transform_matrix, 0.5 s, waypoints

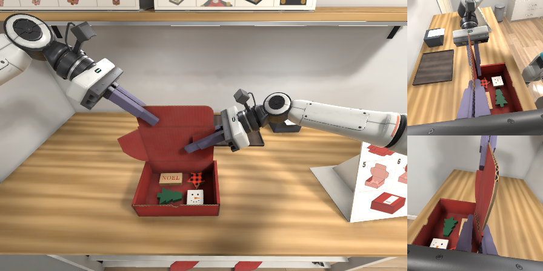R 492 41 146, -2 86 -50, 100 1 -1, 10. L 497 132 243, 0 -71 -71, -100 -1 1, 2. Base. Head 0 42. Camera 154 0 493, 74 0 -67, 0 -100 0
right matrix: 0.008 1.000 -0.016 0.492 0.502 0.010 0.865 0.041 0.865 -0.015 -0.502 0.146; gripper: 0.010
left matrix: 0.013 -1.000 -0.004 0.497 -0.705 -0.006 -0.709 0.132 0.709 0.012 -0.705 0.243; gripper: 0.002
base: 0.000 0.000 0.000
head: 0.000 0.732

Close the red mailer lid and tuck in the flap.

right matrix: 0.009 1.000 -0.014 0.492 0.502 0.007 0.865 0.041 0.865 -0.014 -0.502 0.146; gripper: 0.000
left matrix: 0.018 -1.000 0.002 0.496 -0.705 -0.014 -0.709 0.132 0.709 0.012 -0.705 0.243; gripper: 0.008
head: 0.003 0.731
